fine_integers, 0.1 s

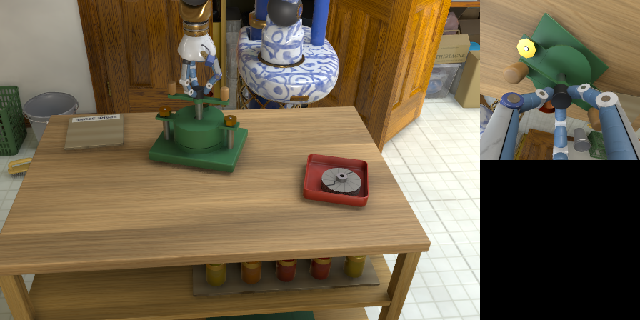R 475 -285 184, -1 1 -100, -20 -98 0, 21, tips 0 -18 145, 18 9 146, -15 10 146. Base. Camera 1572 -288 761, -80 8 -59, 9 100 2
47544,-28476,18375,-31207,3130,134,2106,0,-1753,14550,1821,931,14554,-1458,986,14570,0,0,0

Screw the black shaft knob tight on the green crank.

47832,-28493,18557,-30412,7853,17,2102,0,1205,12673,-1854,-1073,11569,2029,-1159,11583,4,-11,-3
